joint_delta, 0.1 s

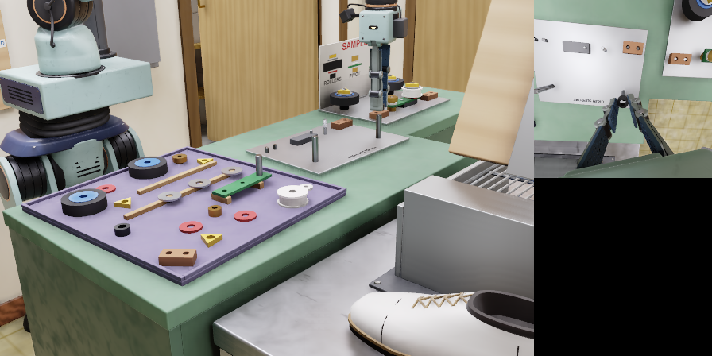R joints -37 61 -3 47 3 72 17, 577 397 93, 1 0 -100, -31 95 0, 23. Torso joints 427. Base. Camera 1318 -659 417, -67 65 -36, 71 71 -4

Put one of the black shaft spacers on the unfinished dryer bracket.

R499506502497501496501494 B500500500
